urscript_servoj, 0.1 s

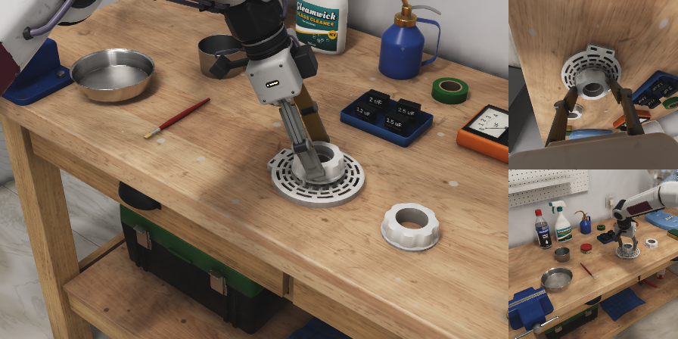R joints -6 58 61 -27 54 80, 738 -26 52, 20 -35 -92, 86 50 0, 72. Camera -15 -525 685, 62 51 -60, 63 -78 0
servoj([-0.1055, 1.0069, 1.0678, -0.4673, 0.9440, 1.4026])
rq_move(127)

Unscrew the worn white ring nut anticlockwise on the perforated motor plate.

servoj([-0.0911, 0.9719, 1.1821, -0.4766, 0.8068, 1.2791])
rq_move(144)
